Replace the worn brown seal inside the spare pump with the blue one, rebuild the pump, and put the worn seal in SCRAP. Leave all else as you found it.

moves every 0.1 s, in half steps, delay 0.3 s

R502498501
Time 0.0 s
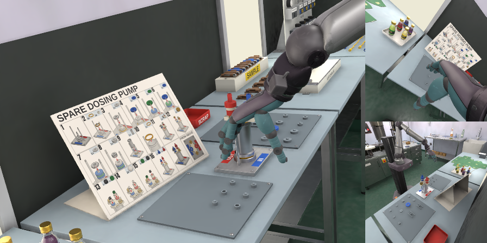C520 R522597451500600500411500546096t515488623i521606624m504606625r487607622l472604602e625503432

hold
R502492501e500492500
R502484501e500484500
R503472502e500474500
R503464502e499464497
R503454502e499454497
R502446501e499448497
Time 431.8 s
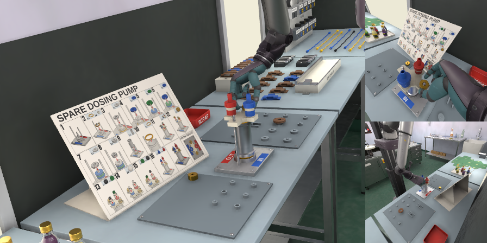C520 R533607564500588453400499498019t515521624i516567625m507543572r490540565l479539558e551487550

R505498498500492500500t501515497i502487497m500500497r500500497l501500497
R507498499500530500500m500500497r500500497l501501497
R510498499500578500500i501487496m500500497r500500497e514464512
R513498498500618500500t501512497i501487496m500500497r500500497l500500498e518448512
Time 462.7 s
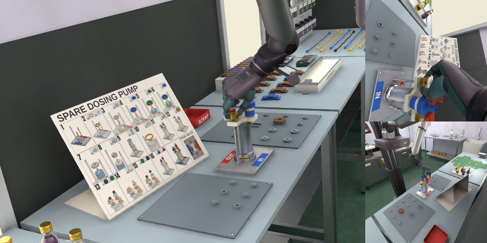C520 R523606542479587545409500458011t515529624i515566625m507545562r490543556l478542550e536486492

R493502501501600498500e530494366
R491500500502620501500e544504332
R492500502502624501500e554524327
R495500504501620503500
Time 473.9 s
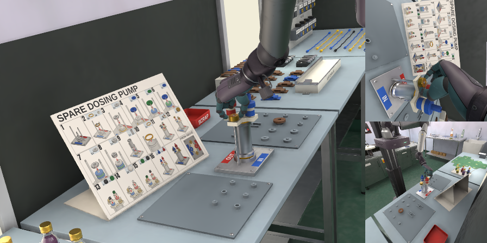C520 R522606543495585552401500490014t515526624i515566625m506543574r490540565l478539559e545501458

R506500497497500501500t501512497i501487496l501501497
R501500498500542500500t501510497m500500497r500500497
R494500499500584500500t502511497i502487496m500500497r500500497l500500498
R491498500500618500500t503511497m500500497r500500497l500500498e534416439
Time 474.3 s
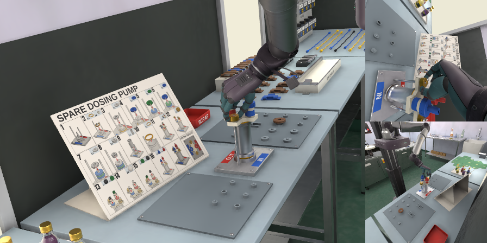C520 R523607542480586546408500461012t514528624i515566625m506543571r490540563l479540557e542509463

R493498501500632500500t503512497i502489497m500500497r500500497l500500498e544440428
R495498502497636501500m500500497r500500497l500501498
R495500502497636501500
R494502499496636500500i501492498m500500497r500501498l500501498
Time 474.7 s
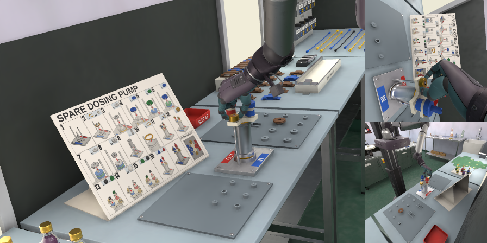C520 R522607543506586551401500512012t515527624i516563624m507544568r490540560l479540555e546498456

R494502499497640501500e509562487
R495502502497646501500
R495498504502628501500t503514497m500501499r499501499l500501499
R498498504503592499500t503513497
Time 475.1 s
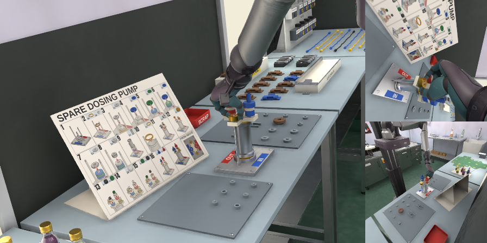C520 R522607543538587532435500576012t514527624i516563625m507544564r490541557l478541552e552503447

R500498500503544499500t502506499i500496499
R499498497500500500500t501500500i500501500m500499501r501499501l500499501
R501498494500452500500t501498500i500502500
R506500489500410500500t501498500i500503500
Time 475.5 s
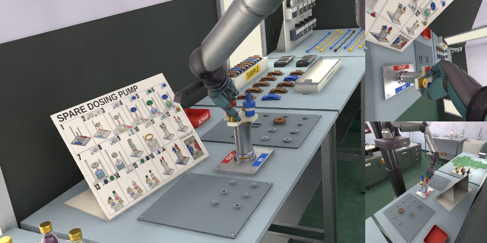C520 R522607543549587508485500599012t512527624i515564625m507544563r490542556l478542551e547508455

R508498489500382500500
R512496491500370500500
R513496493502366501500
R513498493502364501500t501499500i500501500m500500505r499500503l500500502
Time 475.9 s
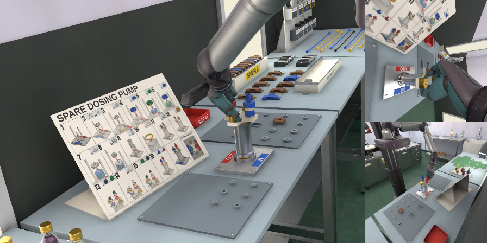C520 R522607542543587525449500586016t513525624i515567625m507543564r491541557l478541552e551504449

R515498492499364502500t502503500i500500501m500500510r499499509l501498507
R515500492497362501500t502505500i500497500e461544559
R517500493497360501500i500496500r500500505
R519502494496384500500r500501501
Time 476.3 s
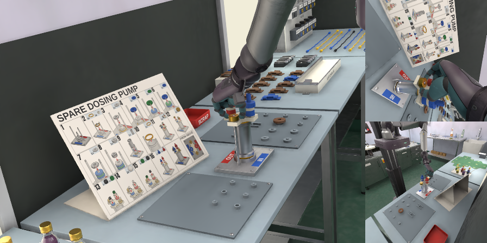C520 R522607543515586549404500529016t514525624i515568625m507543569r490540561l478540555e549499451

R517502493496424500500t500508498i501494498m500500498r500501498l500500498
R511502497496466500500t501512497i502488497m500500497r500500497l501500497
R506500497497498501500t501512497i502487496m500500497r500500497
R499500497497538501500t502512497i502485496m500500497r500500497l501501497e508464477
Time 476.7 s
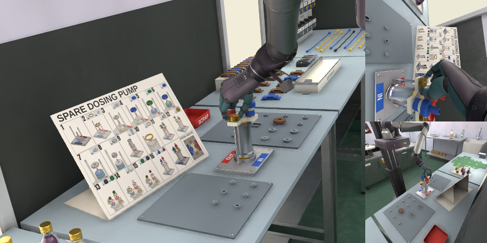C520 R523607542482586548407500464012t515528624i515566625m507543574r490540565l479539559e544510460

R494500499500582500500m500500497r500500497
R491498500500614500500m500500497r500500497l500500498
R491498500500634500500t503513496m500500497r500500497l500500498
R493500501497640501500
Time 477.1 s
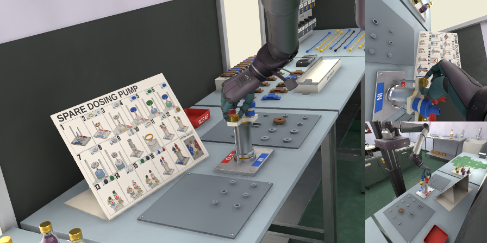C520 R522607542488586549403500476011t514528624i515565625m507543569r490540561l479540555e545507458

R495500502497640501500t502515496i502490497m500500497r500501497l500501498
R496502500496638500500
R496502500497642501500t501516496m500500497e499546502
R496502503497648501500m500501498r500501499l500501499
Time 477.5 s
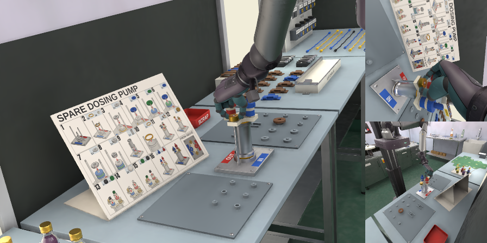C520 R522607543519586547407499538012t515526624i515562625m507543567r490540559l479540553e548498452

R497498505503628499500
R499498506503592499500t504515497r499501499l500501499
R501498503503554499500
hold
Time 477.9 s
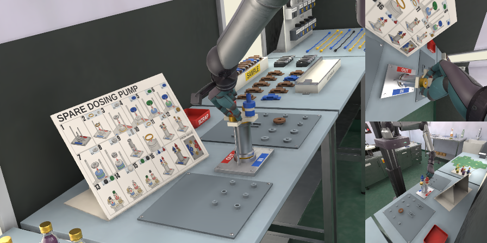C520 R522607543547587515468501595012t513527624i516564625m507544563r490542557l478541551e548504453

Rt505516496r500501499
hold
hold
R501500498500484500500t505514496i501490497
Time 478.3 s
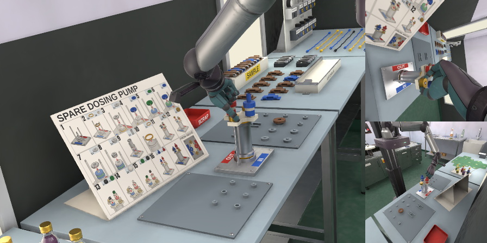C520 R522607543550587505490499600012t513527624i516564625m507544563r490542556l478542551e545506458

R502500496500462500500t502506499i500495499
R504500493500426500500t500499500i500501500
R506500489500394500500t500497500i501502500
R508500489500372500500t500496500i501504500
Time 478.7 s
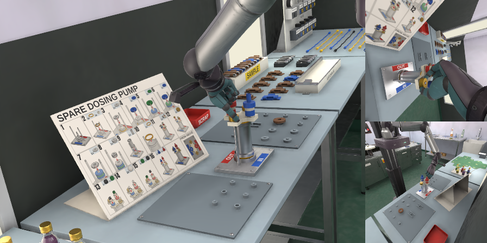C520 R522607543549586509484499599012t514527624i515564625m507544563r490543556l478542551e546506456

R514496492500364500500
R515496492500362500500m500499502r500499502l500499501
R515496492500360500500i499501500m500499506r500499504l500498504e488510518
R516498491499360502500t501507500i499497501m499499511r500498510l501497509e480550532
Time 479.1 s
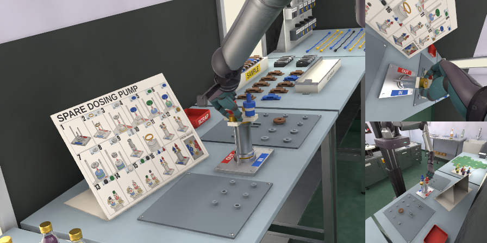C520 R522607543535586536429500570018t514523625i516568625m507544563r490543556l478542551e551501448

R518500492497358501500e476590544
R522502494496368500500i500496500e477616558
R521502495496402498500t501504499i501497499m500501501r500500501l500501501e484596550
Rt500504499i500498499r500500501
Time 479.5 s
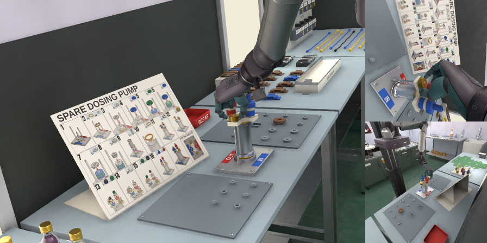C520 R522607543505586551401500510015t514525625i515568626m506543572r490541563l478539557e550502450

R508500498497484501500
R504500497499516502500t500505499i500492498r500500499
R496498500499558502500t502510498i502487497m500500497r500500497l501500498e508438468
R491498500500596500500t503515496i503483495
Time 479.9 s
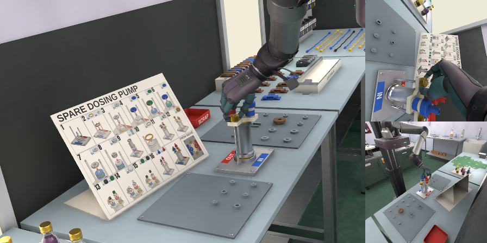C520 R523607542480586546408500460013t515528624i515568626m506544574r490540566l478539560e547517457

R490498501500622500500m500500497r500500497l501500497
R493498501500634500500i502486496m500500497r500500497
R492498502498640499500i501488497m500500497r500500497l501500498
R495500502497642501500m500500497r500500497l500500498
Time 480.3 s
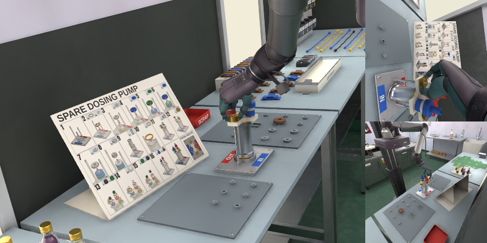C520 R522607542495586550400500491012t515527625i516564625m506544571r490540564l479539558e548510454

R495500502497642501500e506526494
R495500504498646499500t501516496i501492498m500500497r500501497l500500498
R496500507500640500500t502514497i501493498m500500497l500501498
R499498506501610498500t503512497i501494498m500500497r500501498l500501498
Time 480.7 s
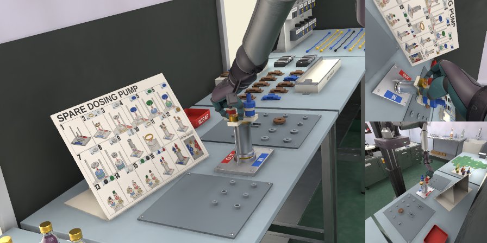C520 R522607543534587536428500569012t515526625i515563625m506544568r490540560l479540555e551501448

R501498503501570498500t502508498i500496499
R503498499501520498500t501502500i500498500m500500501r500500501l500499501
R505498496500478500500t500499500i500501500m500500502
R507498492500430500500t500497500i500502500
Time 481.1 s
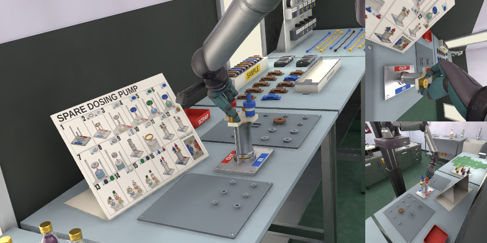C520 R522607543549587510479500598013t513526625i515564625m507544564r490541557l478541552e547505454

R510498490500394500500t500495500i500504500
R512498491500372500500t500496500
R514498492502364501500
R513498493502362501500t501501500i500501500m500500504r500499503l501500502
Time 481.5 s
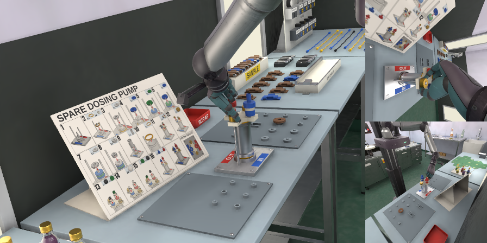C520 R522607543547587517465500594016t513524625i515567625m507544566r490541559l478540554e548505453

R514498492500360500500i500501500m500500506r500499504l501499503
R515498492499360502500t502508500i500495500m500500507r500500507l501500506
R517500493497358501500l500500504e470586554
R521502495496370500500t501503499i500498499e475610559
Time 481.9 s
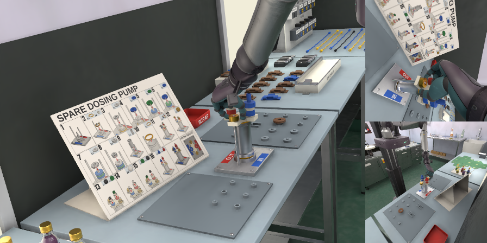C520 R522607543519586548407500537020t514522625i515570626m507544570r490540561l479539555e551500449

R519500494496406500500t501507498i501496498m499500500r500500499l500500499
Rt501511497i502491497m500500497r500500497l500500497
R508500498497488501500t501513497i502486497l501500497
R504500497498520499500i502486496m500500497r500500497l501501497
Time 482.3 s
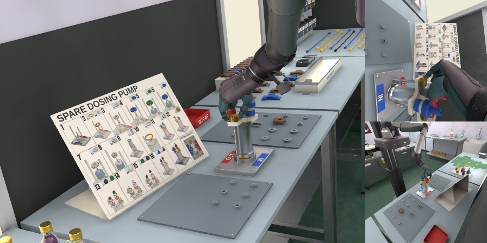C520 R522607542483586548406500467013t515527624i515566625m506544574r490540566l479539559e547513457

R496500498500564500500i502485496m500500497r500500497
R493500501500604500500t502512497m500500497l500500498e520406451
R491498500500628500500i502486496m500500497r500500497l500500498
R493498501500638500500t502514496i501488496m500500497l500500498
